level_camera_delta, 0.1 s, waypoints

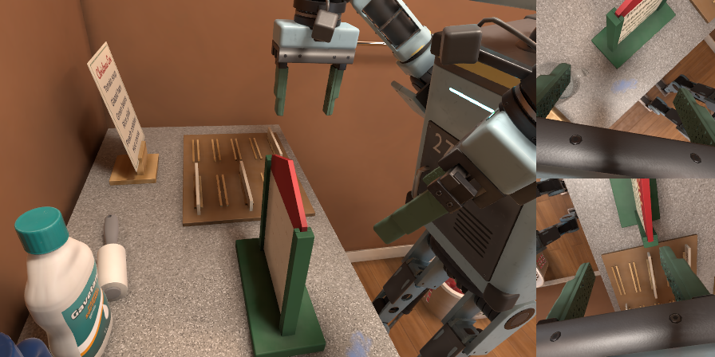R 71 196 502, -1 100 1, -98 -1 -20, 70. L 167 200 272, -34 88 33, 68 -1 73, 110. Base. Camera 550, 4 56 83, 100 -7 0

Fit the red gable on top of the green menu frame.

R506498532501500499500 L501499500500500500500 B500500500
